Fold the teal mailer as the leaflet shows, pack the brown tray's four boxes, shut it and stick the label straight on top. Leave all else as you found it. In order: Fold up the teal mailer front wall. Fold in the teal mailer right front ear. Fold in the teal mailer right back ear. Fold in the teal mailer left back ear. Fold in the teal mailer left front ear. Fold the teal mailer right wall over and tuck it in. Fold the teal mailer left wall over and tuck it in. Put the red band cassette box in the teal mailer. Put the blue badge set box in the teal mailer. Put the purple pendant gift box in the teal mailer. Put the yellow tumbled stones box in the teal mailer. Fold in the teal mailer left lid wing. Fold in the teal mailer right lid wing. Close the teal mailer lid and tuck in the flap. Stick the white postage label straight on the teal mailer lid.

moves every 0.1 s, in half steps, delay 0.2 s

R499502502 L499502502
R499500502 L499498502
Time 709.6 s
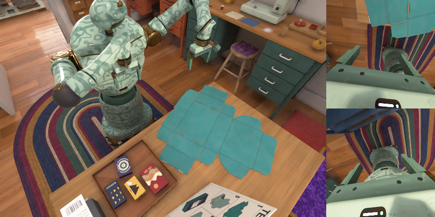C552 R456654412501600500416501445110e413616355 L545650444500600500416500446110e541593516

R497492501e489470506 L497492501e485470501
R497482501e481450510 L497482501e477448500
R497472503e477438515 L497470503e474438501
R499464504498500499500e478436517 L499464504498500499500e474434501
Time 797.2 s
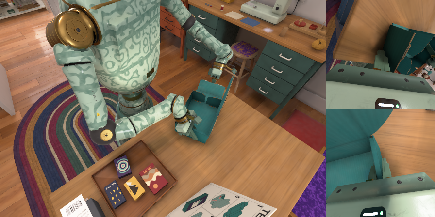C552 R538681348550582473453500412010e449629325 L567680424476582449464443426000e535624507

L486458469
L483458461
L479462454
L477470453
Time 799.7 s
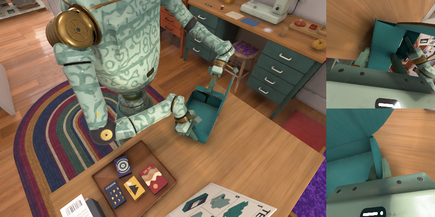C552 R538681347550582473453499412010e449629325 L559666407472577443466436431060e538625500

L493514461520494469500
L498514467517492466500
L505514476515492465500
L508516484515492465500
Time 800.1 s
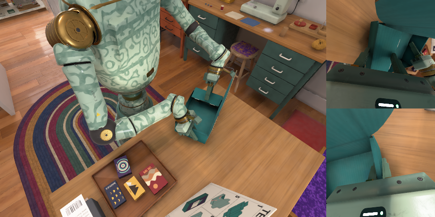C552 R538681347550582473453499412010e449629325 L557669399491589455458456421061e539627492

L509518486515494465500
L511518489514494465500
L510518491514492465500
L509520493514492465500
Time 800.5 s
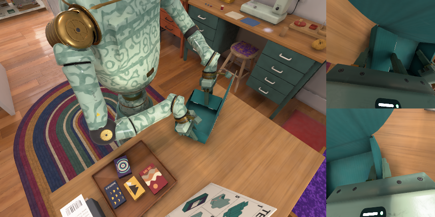C552 R538681347550582473453499412010e449629325 L559671397516593466454477414060e538630486

L510528495514492465500
L511532498510494468500
L509524499506496479500
L504512500
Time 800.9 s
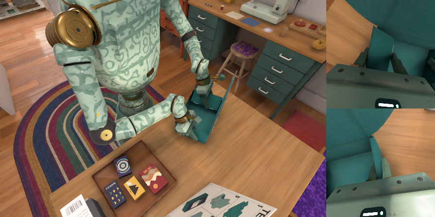C552 R538681347550582473453499412010e449629325 L561676396541588477455497411061e533633480

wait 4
L502506501
hold
hold
hold
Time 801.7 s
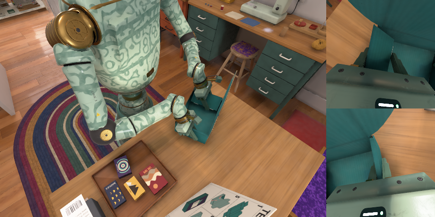C552 R538681347550582473453499412010e449629325 L561677396544587478456500410061e533634480

L518518515502500501490
L529530530502502501460
L531524531503500499490
L518510515501498498468
hold
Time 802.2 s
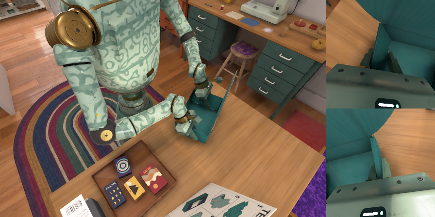C552 R538681348550583473453500412010e450629325 L564680399543588478455499411032e534633484

hold
hold
hold
hold
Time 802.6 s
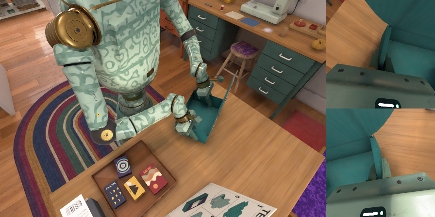C552 R538681348550582473453499412009e450629325 L565680401543588478455499411010e534632484

hold
hold
hold
hold
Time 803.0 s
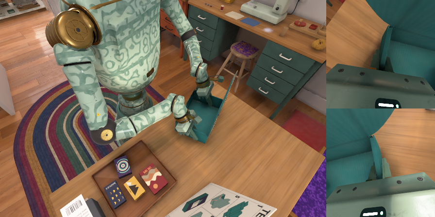C552 R538681348550582473453499412009e450629325 L565680401543588478455500411009e534632484

hold
hold
hold
L505508498495498490505
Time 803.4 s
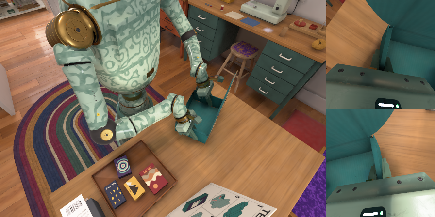C552 R538681348550582473453499412009e450629325 L565680401543588478455500411009e534632484

L508512497490500481500
L508518497486500475500
L508522497485498473500
hold
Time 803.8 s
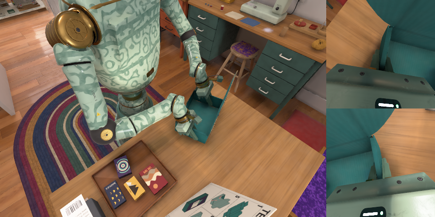C552 R538681348550582473453499412009e450629326 L565680401547585476455500411009e533633485

hold
hold
L502526501494500487510
L502528501494498487504
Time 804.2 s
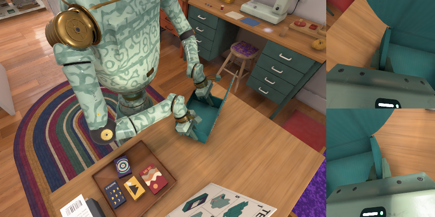C552 R538681348550582473453499412009e450629325 L566680400552581474455500411009e533633486

hold
hold
R503504499500500500500 L503506499500500500500
hold
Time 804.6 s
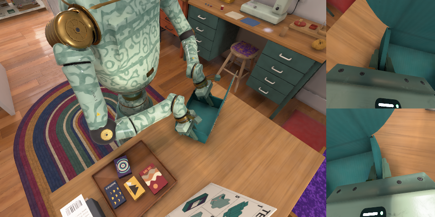C552 R538681348550582473453499412009e450629325 L566680400553581473455500411013e533633486

hold
hold
hold
hold
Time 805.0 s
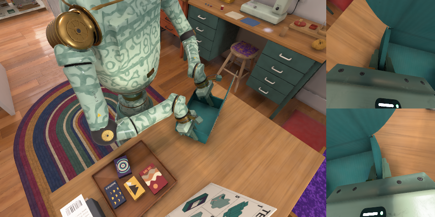C552 R539681347548583473453499412009e450629325 L567680400551582474455500411013e533633486

hold
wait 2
L498508499
R500506500499500497495 L498508499501500498487
R500506500499500497495
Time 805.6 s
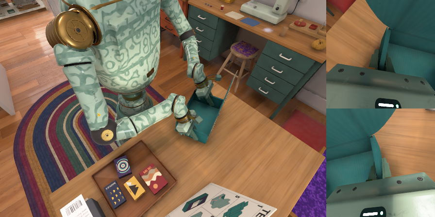C552 R539681347549583473453499412009e450629325 L567679400552581474455500411013e533633486

R500506500499500497495
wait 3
R500502500 L500504500
R500496500 L500496500
R500488500 L500490500
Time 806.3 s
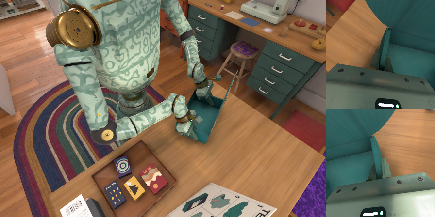C552 R539681347549583473453499412009e450629325 L567679400552581474455500411009e533633486

R500484500 L500486500498500499500
R500486500 L500488500
hold
R500500500
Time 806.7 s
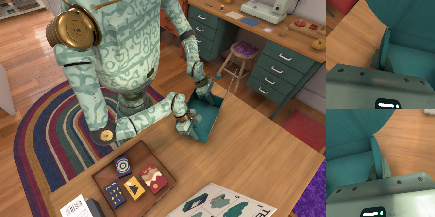C552 R539678347550582473453499412009e450629325 L567677400553581473455500411009e533633487

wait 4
R499502502503502499500 L499502502
L497500501
hold
hold
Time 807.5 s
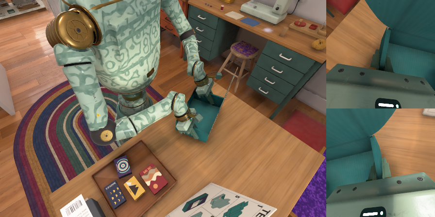C552 R539677347550582473453499412009e449629325 L567676400553581473454500411009e533633487

hold
B498499496
B493496482
L498502499 B485492465
B480489454
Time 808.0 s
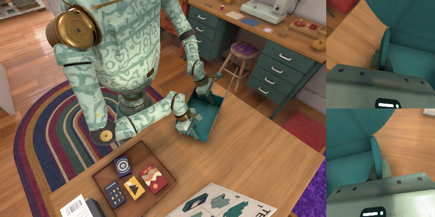C552 R537677347549583473452499412009e446628325 L566676399552581473454500411009e532633485

B480488454
B485491464
B493496482
hold
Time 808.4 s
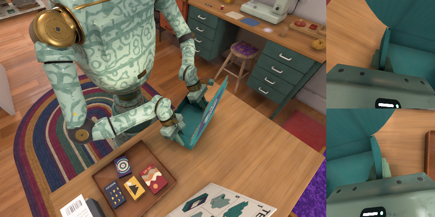C552 R517677337546582467442500419009e424628327 L552676385549581466443500418009e530633475

hold
hold
hold
hold
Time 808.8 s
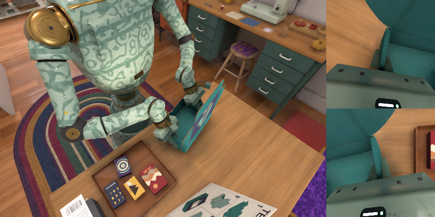C552 R515677336545583466440499420009e423629327 L551676383548581465441500419009e530633474

hold
R508502469500504500500 L511502466500502500500
R514502437501506498500 L520502431500506500500
R517502423503508499500 L526502416500506500500
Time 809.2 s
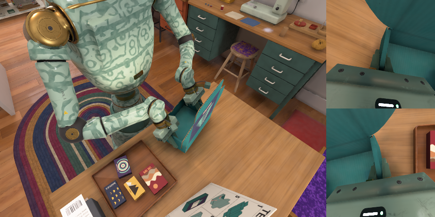C552 R515677335545583466440499420009e423628326 L551676383548581465441500419009e530633472

R516504431500508500500 L522504425500504500500
R511510455 L517510449500504500500
R505518476 L509516471
R502522490 L502522488
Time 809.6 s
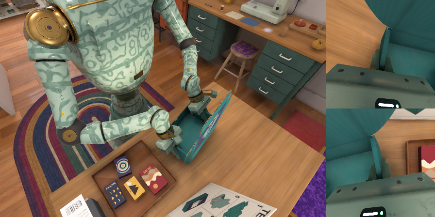C552 R518678321544583464437500422009e425625323 L556676367546581464438500421009e532632458

R499520497 L499522497e503498497
R499514502 L497516501
hold
hold
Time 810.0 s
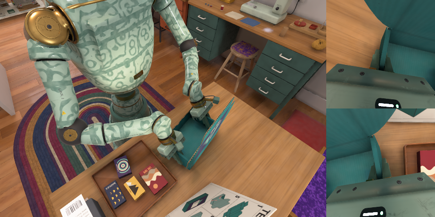C552 R519681319542583464436499423009e426625323 L557679364545581464437500422009e532631456

R499506502497500497521 L498506499497500497521
R499502502 L498504499
L498502499
hold
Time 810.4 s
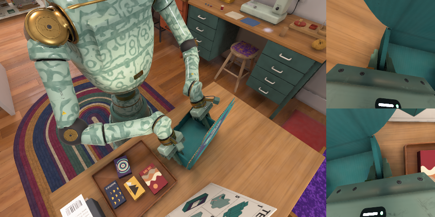C552 R519681319543583464437499423030e426625323 L557679364545581464437500422030e532631456

R499504502
hold
hold
hold
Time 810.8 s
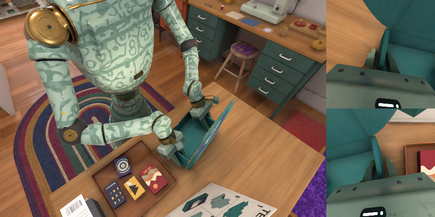C552 R519680319543583464437499423030e425625323 L557679364546581463437500422030e532631457

R500454500e498482482 L499452502
R498404499500500500500e499472470 L501400503500500500500
R491380495502502501500e500466468 L506376502503508499500
R478392490506504507500e500468468 L509386505506518500500
R446434467513510516500e479464464 L517412511515534501500
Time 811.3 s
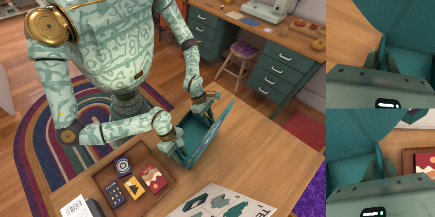C552 R519667319543583464436500423030e425621319 L556666364545581463437500423030e535629457

R411482447525514525500 L521444517521548502500
R392510435530518529500 L525462518522556500500
R393526438529518530500 L524468520523556502500
R417556453523514524500 L526470523523556502500
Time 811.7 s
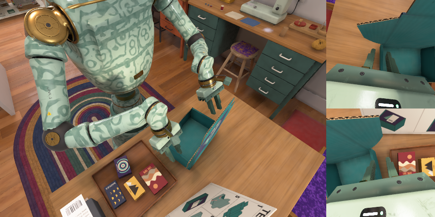C552 R506656311530591472430501428030e417614312 L560649367534585461418507443030e544621459

R446580469515510516500 L526472523523558502500
R470560484507506509500 L526472523523558502500
R490524494 L526470523523556502500
R496504499 L527470525523556502500
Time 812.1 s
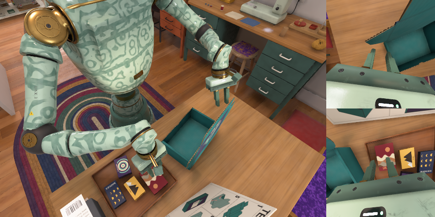C552 R491668302514598484424500435030e411613311 L565642371517592464402511483030e552612461

L525472525522556504500
L525472525522556504500
L527470525521556502500
R500502500 L527470525521556502500
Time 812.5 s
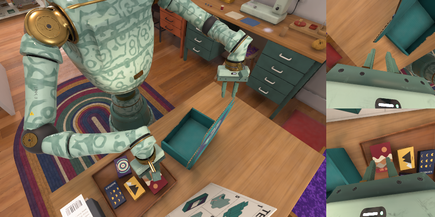C552 R490669301513598484424500435030e410613311 L570635376502597475404508526030e558603458

L526472523521552502500
L516482515515534501500
hold
hold
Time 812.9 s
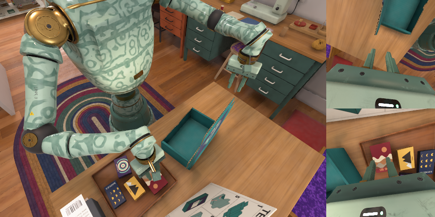C552 R490669301513598484424500435030e410613311 L575629381493599490421500561030e561595454

hold
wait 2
R498502499
hold
hold
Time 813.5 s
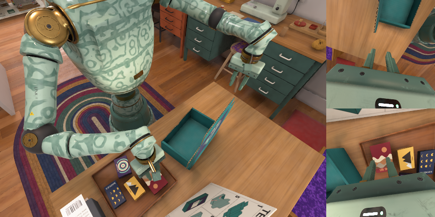C552 R490669301513598484424500435030e410613311 L575628382493599492422500563030e561594453

R500502500
hold
R500502500500500500540
R500502500500500500540
R500502500500500500540
R500502500500500500516
hold
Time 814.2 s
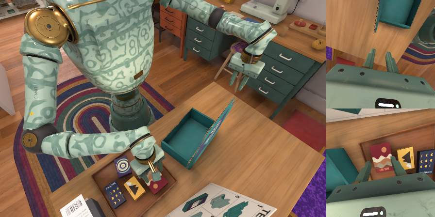C552 R490669301513598484424500435070e410613311 L575628382493599492422500563030e561594453

hold
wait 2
R499508502
R500532500
R500558500500502500500
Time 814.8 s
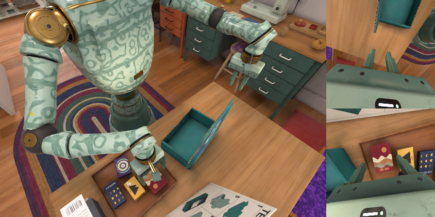C552 R490669301513598484424500435086e410613311 L575628382493599492422500563030e561594453

R500566500
R501560503
R500536500
hold
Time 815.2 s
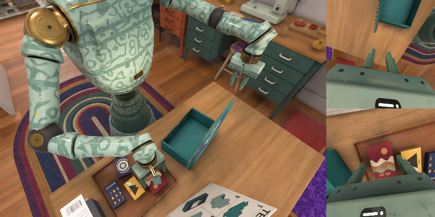C552 R490681301513598484423500436086e412618315 L575628382493599492422500563030e561594453

hold
hold
R500502500500500500472
hold
hold
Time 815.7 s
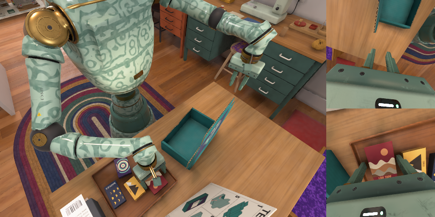C552 R490682301513598484423500436082e412618315 L575628382493599492422500563030e561594453

hold
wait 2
R499452502
R504402506
R526394527500496500500
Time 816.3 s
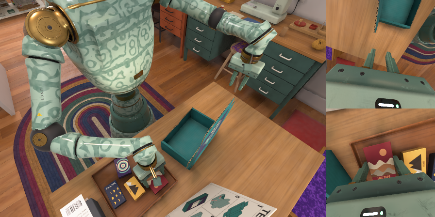C552 R490682301513598484423500436068e411617314 L575628382493599492422500563030e561595453

R551418552502492501500
R573452573502488501500
R586480584500486500500
R590494590500484500500
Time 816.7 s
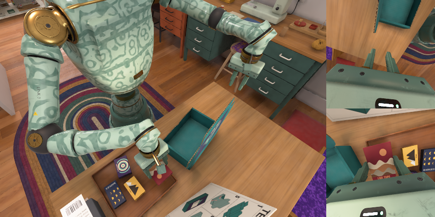C552 R497662309514598485426500433068e420614312 L575628382493599492422500563030e561594453

R592496591500484500500
R590496590500486500500
R583496585501486498500
R552498554
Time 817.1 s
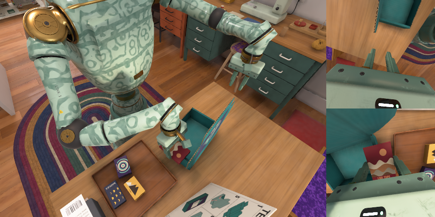C552 R516660328515598486433499425068e441616320 L575628382493599492422500563030e561594453

R518500520
hold
hold
R503544497
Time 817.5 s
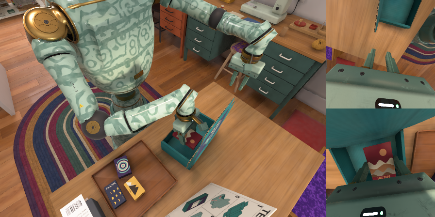C552 R525659337516598487437500422068e447616324 L575628382493599492422500563030e561594453

R507584494
R504596495
R501584496 L498502499
R500566500
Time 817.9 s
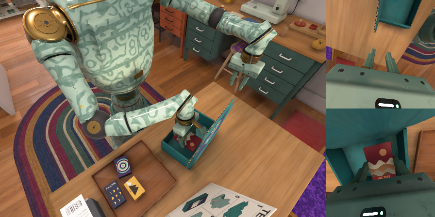C552 R526670336515598487437500422068e447620327 L575629382493599492422500563030e561594454

R500546500
R500526500
hold
hold
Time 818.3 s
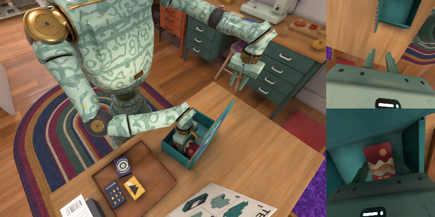C552 R526682336516598487437500422068e446622330 L575628382493599492422500563030e561594453

hold
R500502500500500500516
hold
hold
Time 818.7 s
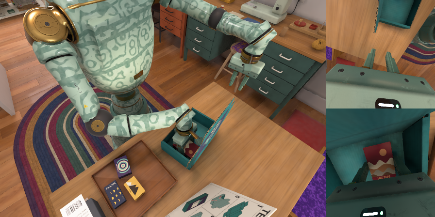C552 R526683336516598487437500422085e446622330 L575629382493599492422500563030e561594453

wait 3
R499448502
R497396501
R493372495498498499500
R483382489499492502500
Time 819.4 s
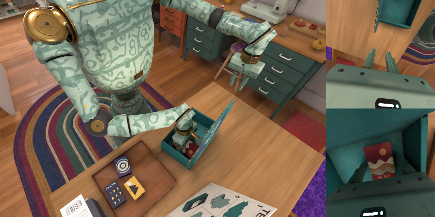C552 R526675336517598487437501422084e446620328 L575629382493599492422500563030e561594453

R451422466499474502500
R417466443499456502500
R395496428500448500500
R391506426500446500500
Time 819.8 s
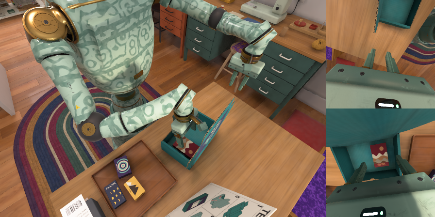C552 R519655331518598489448500415084e437615317 L576629382493599492422500563030e561595453

R391510426499444502500
R390510428499444502500
R390508428500444500500
R391508426500446500500
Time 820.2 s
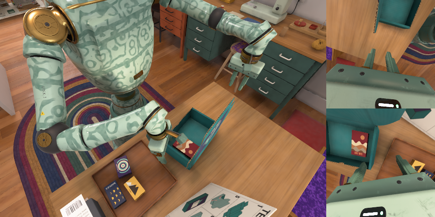C552 R497655316521598497485500401084e411610309 L575629382493599492422500563030e561595453

R391508426498446499500
R393510427498444499500e410448500
R392512429497444501500e424450503
R396520430499448502500
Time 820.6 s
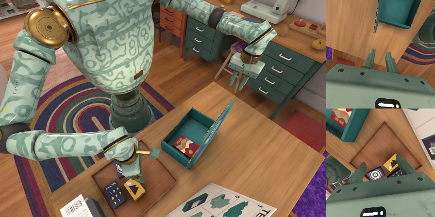C552 R474656300521598505525500403084e389600307 L575628382493599492422500563030e561595453

R418550445500458500500
R443576463498470499500
R470562482
hold
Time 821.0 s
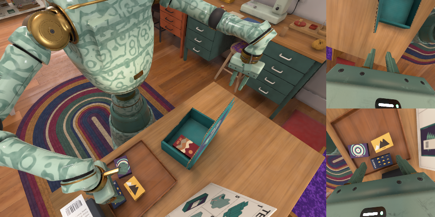C552 R455663287518598512556500417084e381597309 L575628382493599492422500563030e561595453

hold
hold
R500502500500498500500
hold
